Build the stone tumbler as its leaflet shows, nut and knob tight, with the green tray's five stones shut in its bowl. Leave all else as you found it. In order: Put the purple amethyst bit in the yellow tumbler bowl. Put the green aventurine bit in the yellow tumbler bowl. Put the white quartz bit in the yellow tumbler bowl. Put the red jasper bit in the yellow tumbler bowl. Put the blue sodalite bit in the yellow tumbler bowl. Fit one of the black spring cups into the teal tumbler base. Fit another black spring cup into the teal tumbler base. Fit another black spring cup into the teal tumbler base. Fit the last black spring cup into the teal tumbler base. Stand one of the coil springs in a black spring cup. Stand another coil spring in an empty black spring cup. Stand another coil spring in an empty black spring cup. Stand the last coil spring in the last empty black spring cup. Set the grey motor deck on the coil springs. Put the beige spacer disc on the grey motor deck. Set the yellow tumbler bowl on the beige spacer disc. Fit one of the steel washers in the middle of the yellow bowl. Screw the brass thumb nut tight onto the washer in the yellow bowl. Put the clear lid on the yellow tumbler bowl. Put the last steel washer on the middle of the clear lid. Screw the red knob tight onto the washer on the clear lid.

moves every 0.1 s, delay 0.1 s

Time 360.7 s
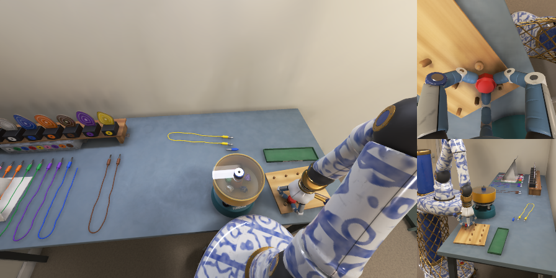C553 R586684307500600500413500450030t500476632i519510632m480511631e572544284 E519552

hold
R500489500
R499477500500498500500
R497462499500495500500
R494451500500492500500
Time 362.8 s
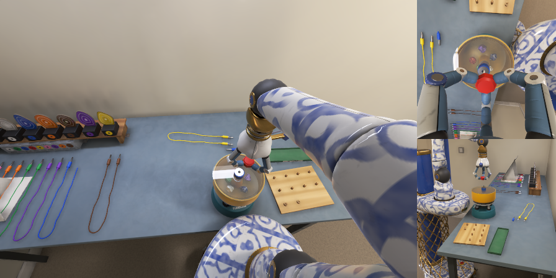C553 R528618315501600500476500403030t500476632i519510632m480511631e540529239 E519552

R497501500500495501500
R499501501
R499500501500499501500t500506497i492495496m508497497
hold
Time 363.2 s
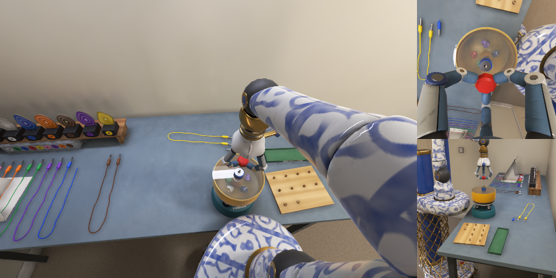C553 R526619315500600500482500402030t500476632i519510632m480511631e540529239 E519552

hold
hold
hold
R501509499
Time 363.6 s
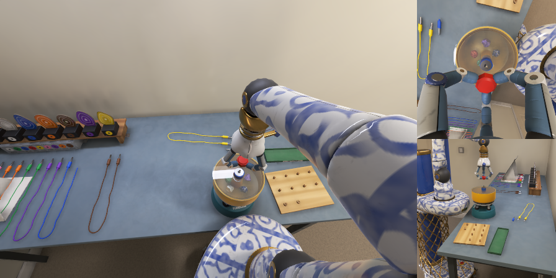C553 R526619315499600500482500402030t500476632i519510632m480511632e540529239 E519552

R501519499
R500524500
R500522500
R500518499
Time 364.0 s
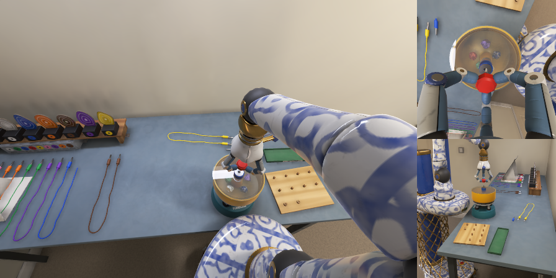C553 R526626315499600499483499402030t500476632i519510632m480511632e541529243 E519552

R500513499
R500510500
R500508501
hold
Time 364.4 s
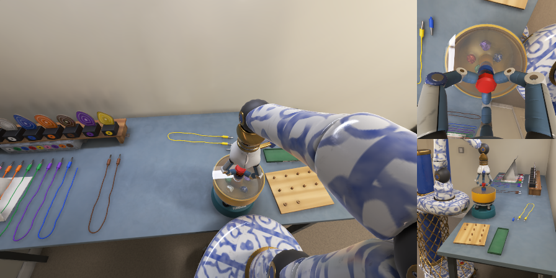C553 R526632315499600500482499402030t500476632i519510632m480511632e541529246 E519552

hold
R500501500500523500500
R500501500500545500500
R500501500500555500500
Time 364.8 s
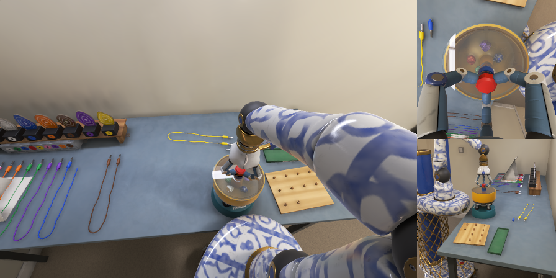C553 R526632315499600500461500408030t500476632i520510632m481511632e541529246 E519552

R500501500500556500500
R500501500499557500500
R500501500499556500500
R500501500499556500500t500505497i491496495m507495496
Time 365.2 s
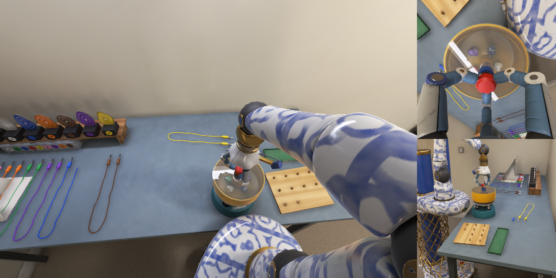C553 R526632315499600500407499464030t500476632i520510632m481512632e541529246 E519552

R500501500500556500500
R501501500500556500500
R501501500500557500500
R501501500499557500500
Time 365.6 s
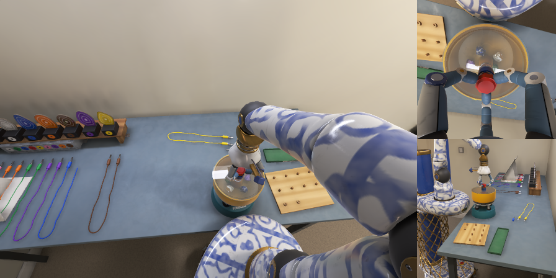C553 R526633315499600500410499543030t500476631i519510632m481511632e541529246 E519552

R501501500499556500500
R501501500500556500500
R501501500500556500500
R501501500500556500500
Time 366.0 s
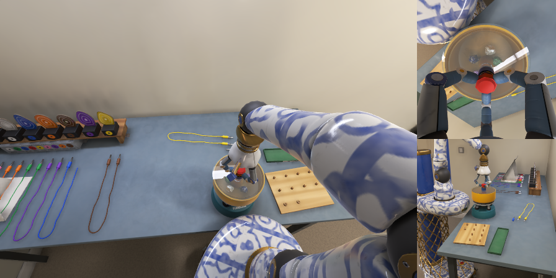C553 R526633315500600500470500595030t500476631i519510632m481511632e541529246 E519552

R501501500500556500500
R501501500500556500500
R501501500500557500500
R501501499500556500500
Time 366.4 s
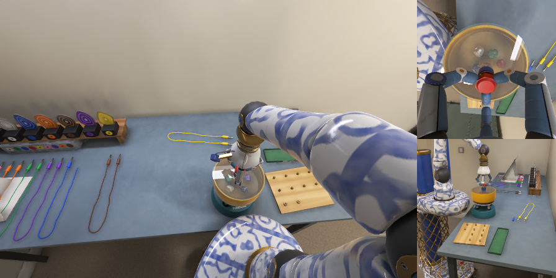C553 R526633315500600500548500588030t500476631i519510632m481511632e540529246 E519552

R501501499500556500500
R500501499500557500500
R500501499500557500500
R500501499500556500500
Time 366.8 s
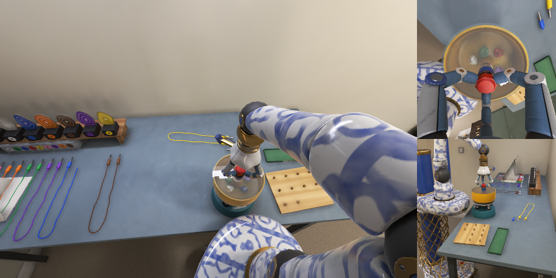C553 R526633315500600500597500525030t500476631i519510632m481511632e540529246 E519552

R500501500500556500500
R500501500500556500500
R500501500500556500500
R500501500500557500500
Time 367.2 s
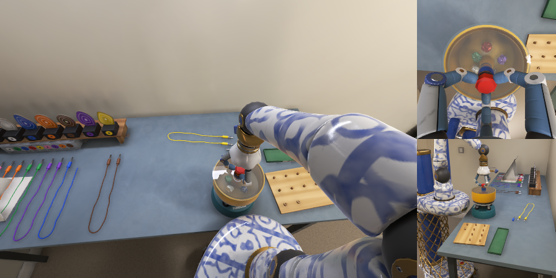C553 R526633315500600500585500447030t500476631i519510632m480511632e539529245 E519552

R500501500500553500500t500504498i493497497m505497497
R500501500499534500500t500501499i498499499m502499499
R500501500499513500500t500499500i501500500m499500500
R500501500500503500500t500499500i501501500m499501500
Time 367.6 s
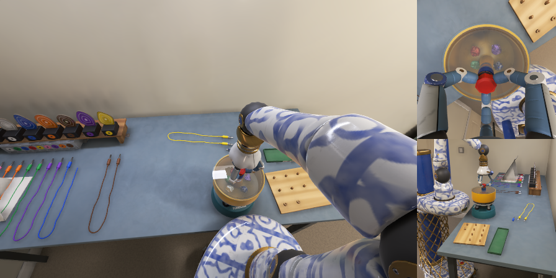C553 R526633315499600500540500408031t500475631i520510632m480511632e539529246 E519552

Rt500498500i501501500m499501500
Rt500497500i502501500m498501500
Rt500495501i505503500m495503500
Ri505504500
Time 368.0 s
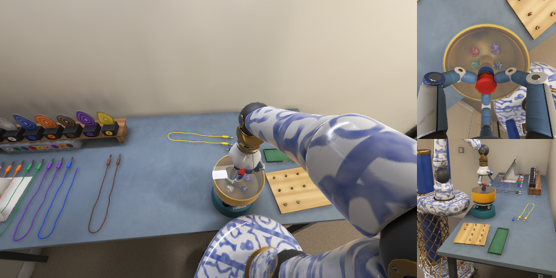C553 R526633315499600500539500408035t500473631i522511632m478512632e539529245 E519552

R500500500t500498501m497502501
Ri502502501
hold
Rm500501500
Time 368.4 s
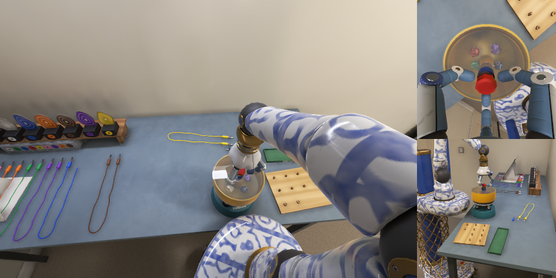C553 R526633315499600500539500408044t500470632i526515633m474515632e539529246 E519552

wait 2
R500500500500477500500
R500500500500454500500
R500500500500444500500
R501500500500443500500
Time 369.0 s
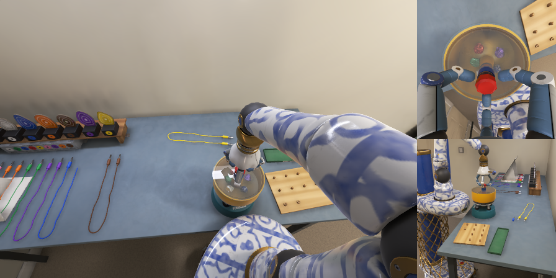C553 R526633315500600500580500440044t500470632i526515633m474515632e540529246 E519552

R500500500500443500500
R500500500500443500500
R500499500500442500500
R501499500500442501500
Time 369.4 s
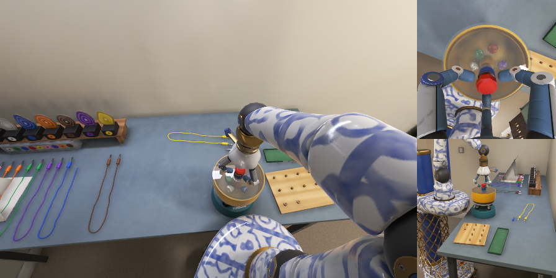C553 R526633315500600500598500520044t500470632i526515633m474515632e540529246 E519552

R500500500500443501500
R500500500500443500500
R500500500500443500500
R500500500500443500500
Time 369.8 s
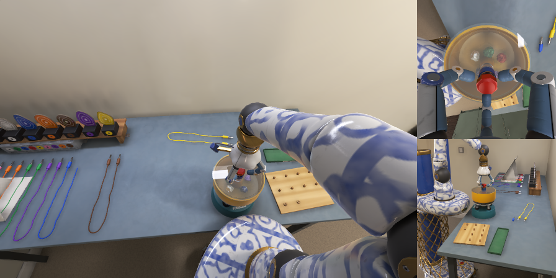C553 R526633315500600500551500586044t500470632i526515633m474515632e541529246 E519552

R500500500500442500500
R500500500500443500500
R500500500500443500500
R500500500500443500500
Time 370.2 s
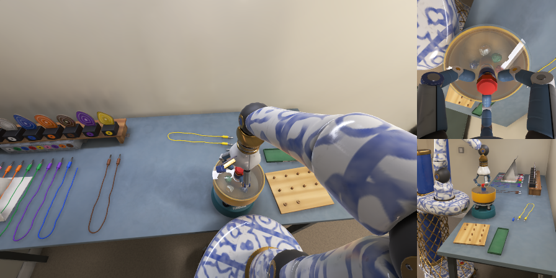C553 R526633315499600500470500595044t500470632i526515633m474515632e541529246 E519552

R500499500500443500500
R501499500500442500500
R500500500500442500500
R500500500500443500500
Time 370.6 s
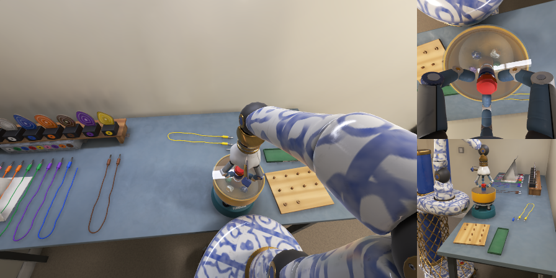C553 R526633315499600500409500541044t500470632i526515633m474515632e541529246 E519552

R500500500500443500500
R500500500500443500500
R500500500500443500500
R500500500500443500500
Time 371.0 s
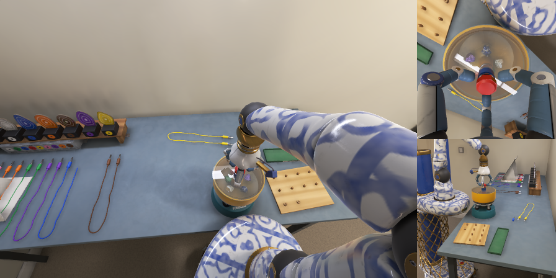C553 R526633315500600499408499460044t500470632i526515633m474515632e542529246 E519552

R500499500500443500500
R500499499501443500500
R500500499501443500500
R500500500500447500500
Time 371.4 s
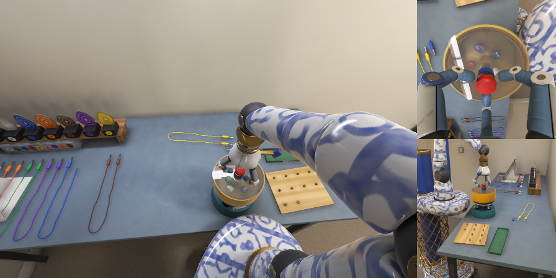C553 R526633315500600500468500405044t500470632i526515633m474515632e542529246 E519552

R500500501500466500500
R501500500500487500500
hold
hold
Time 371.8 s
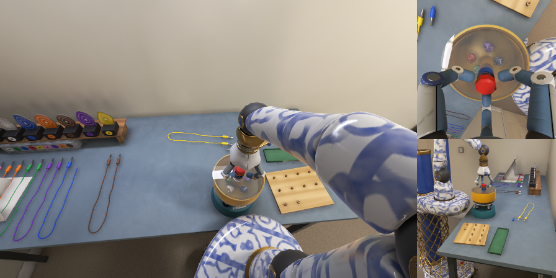C553 R526633315500600500499500400044t500470632i526515633m474515632e542529246 E519552

hold
R500497501
R501495501i497499499m502498500
Rt500503500i495498499m504497500
Ri495498500
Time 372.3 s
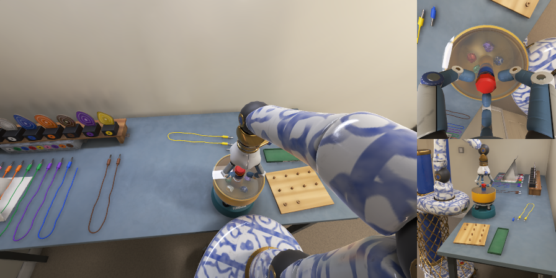C553 R527632315500600500498500400043t500470632i525515633m475515632e542529246 E519552

Rt500506500i496498500m504498500
Ri496497500m504498500
Ri496497500m500501500
R500499500t500503500i496497500m499500500
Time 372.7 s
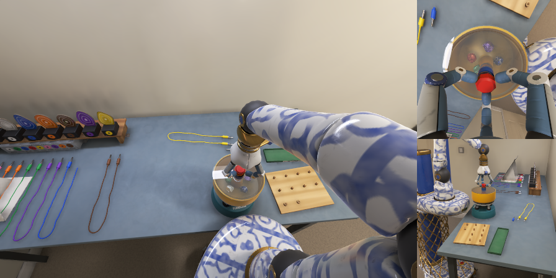C553 R527632315500600500498500400033t500476632i520512632m479512633e542529246 E519552

Rt500499500i499500499m501499499
Rt500501499i497498497m506497497
Rt500503498i494496496m508495496
R500500500
Ri493496497m507496497
R500501501500504500500
R500501501500523500500
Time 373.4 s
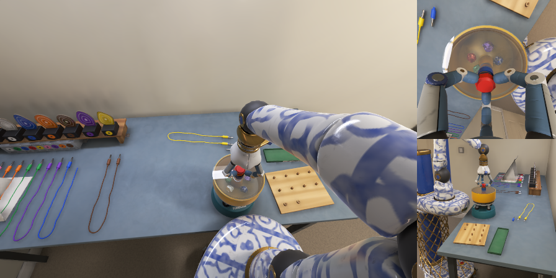C553 R527632315500600500498500400030t500476632i519511632m480512632e542529246 E519552

R500501501500544500500t500504499
R500501501500555500500t500504498i492496496m508495496
R501501501500558500500t500505498i491496495m508494495
R501501501500558500500i490495495m509493495
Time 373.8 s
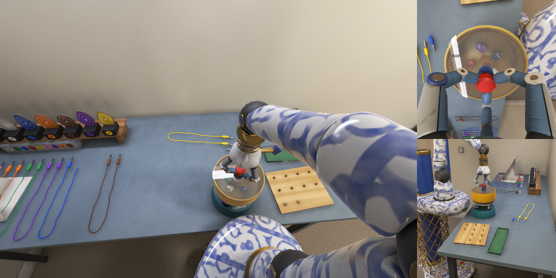C553 R526632315500600500439500421030t500477632i519511632m480512632e542529246 E519552

R501501501500558500500
R501501501499558500500
R501501501499558500500e496500501
R502501501500557500500i490495495
